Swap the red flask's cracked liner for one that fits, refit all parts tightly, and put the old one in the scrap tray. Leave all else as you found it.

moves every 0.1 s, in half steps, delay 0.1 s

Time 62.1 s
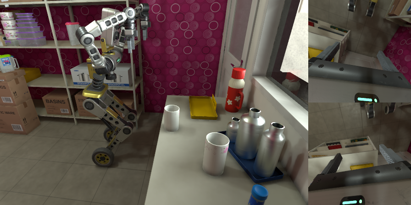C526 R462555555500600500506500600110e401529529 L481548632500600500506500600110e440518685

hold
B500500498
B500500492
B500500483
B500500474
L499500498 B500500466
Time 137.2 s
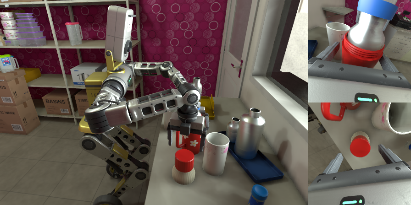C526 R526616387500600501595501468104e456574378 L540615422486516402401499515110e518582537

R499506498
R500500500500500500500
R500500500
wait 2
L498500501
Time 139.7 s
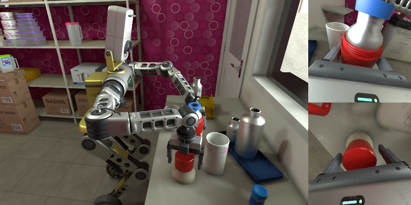C526 R526634387500600500595500468104e454579377 L540615422485516402401500515088e518582537

R500500500500500500460
R500500500500500500460
R500500500500500500490
R500500500500500500490
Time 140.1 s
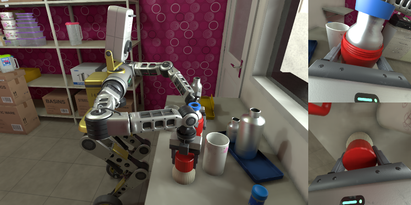C526 R526634387500600500595500468070e454579377 L540615422485515402401500515088e518582537

R500500500500500500490
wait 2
R500490500
R500472500
R501448502
R501426502500498500500
R502412504500496500500
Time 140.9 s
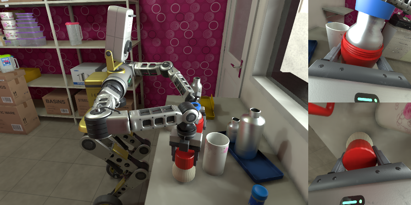C526 R526627387500600500595500468070e455577377 L540615422485515402401500515088e518582537

R503408507500494500500
R504408509500492500500e519470509
R505406513501488502500e521464513
R505406517501482502500
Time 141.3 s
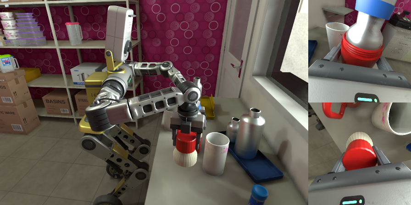C526 R527608389500600500596500473070e458570379 L540615422485515402401500515088e518582537

R508406525500476500500
R511408532499470498500e517428530
R515410541500462500500e515414541
R518414553500450500500e517410551
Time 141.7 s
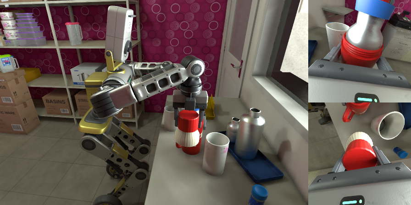C526 R529588394500600500600500492070e462555385 L540615422485515402401500515088e518582537

R523426564500436500500e521416559
R528438575500426500500e527432558
R530450585500416500500e538454553
R531466589500412500500
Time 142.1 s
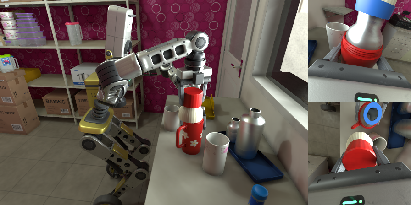C526 R534573409500600500592500540070e468540397 L540615422485515402401500515088e518582537

R530480587500416500500
R525502570502432499500
R517526545502454499500
R508550523502476499500
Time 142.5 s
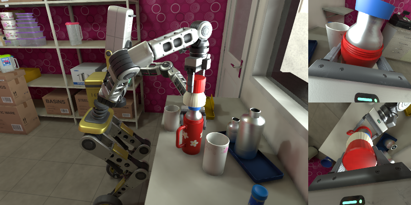C526 R540571425500600500557500582070e475539403 L540615422485515402401500515088e518582537

R503566507500492500500
R500568500
R500558500
R500538500
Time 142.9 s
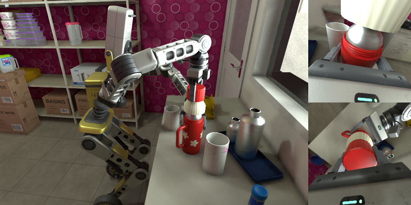C526 R541584427500600500551500586070e475543399 L540615422485515402401500515088e518582537

R500516500
hold
hold
R499500498
R499502498
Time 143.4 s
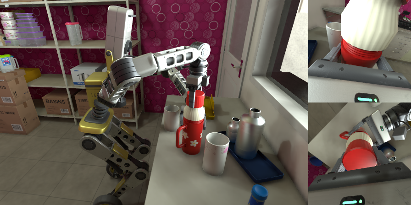C526 R541587427500600500551500586070e475543399 L540615422485515402401500515088e518582537

R500506500
R498508501
R500510500
R500510500500508500500
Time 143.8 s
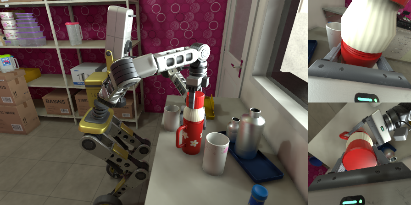C526 R541589428500600501551499586070e475544398 L540615422485515402401500515088e518582537

R499510498498546501500
R499508498500588500500e495494504
R499508498500610500500
R499510498500614500500
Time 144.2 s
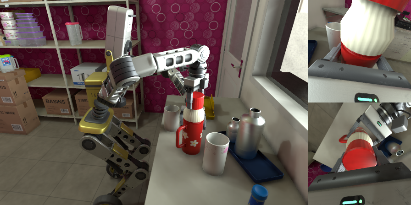C526 R541590428501600500582500557070e474542400 L540615422485515402401500515088e518582537

R499510498500614500500
R499510498500614500500e496490506
R499510498500616500500e497498499
R499510498500616500500e502506495
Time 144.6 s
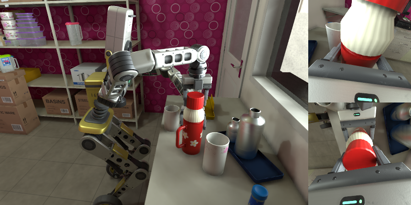C526 R541590428500600500598500479070e473539401 L540615422485515402401500515088e518582537

R499510498500616500500e500504496
R499510498500614500500e500504496
R499510498500614500500e497500499
R499510498500616500500e499502498
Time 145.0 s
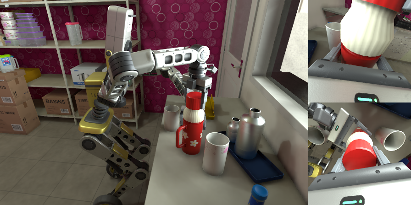C526 R541590428500600500541500409070e473539401 L540615422485515402401500515088e518582537

R499510498500616500500e500504496
R499510498500614500500e498502496
R499510498500614500500e499502498
R499510498500616500500e499502498
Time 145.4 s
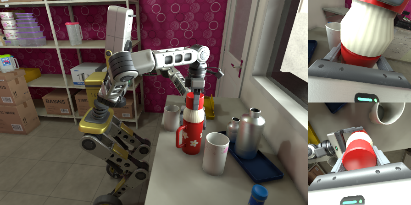C526 R541590428500600500470500405070e473539401 L540615422485515402401500515088e518582537

R499510498500616500500e500506496
R499510498500614500500e498498501
R499510498500614500500e499502498
R499510498498616501500e501502497
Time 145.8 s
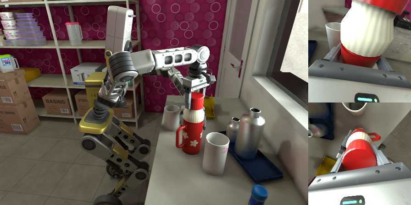C526 R541590428500600500409500458070e473539401 L540615422485515402401500515088e518582537

R499510498500616500500e500504496
R499510498500614500500e497496503
R499510498498614501500e494486511
R499510498498608501500
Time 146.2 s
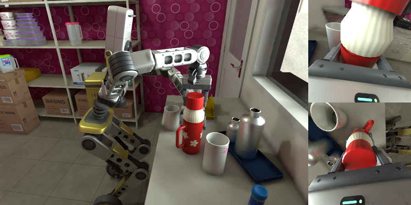C526 R541590428500600500408500539070e473538403 L540615422485515402401500515088e518582537

R499508498500570500500
hold
R499508498498506501500
hold
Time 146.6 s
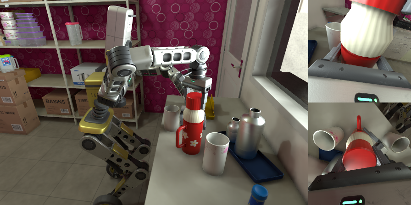C526 R541590428500600500431500572070e472536404 L540615422485515402401500515088e518582537

hold
R499510498500500500515
hold
hold
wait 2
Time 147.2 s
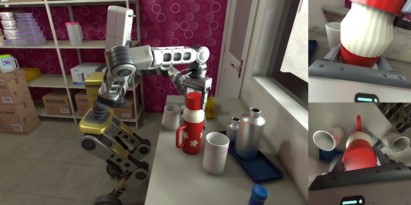C526 R540591428500600500431500573082e472536404 L540615422485515402401500515088e518582537

hold
R500498500500492500500
R500498500500454500500
R502500499500412500500
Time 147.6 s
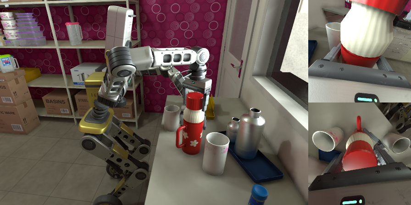C526 R540592427500600500427500568085e472537403 L540615422485515402401500515088e518582537

R501502497500392500500e508526479
R500500500500388500500
R500500500500386500500
R500500500500386500500e508522483
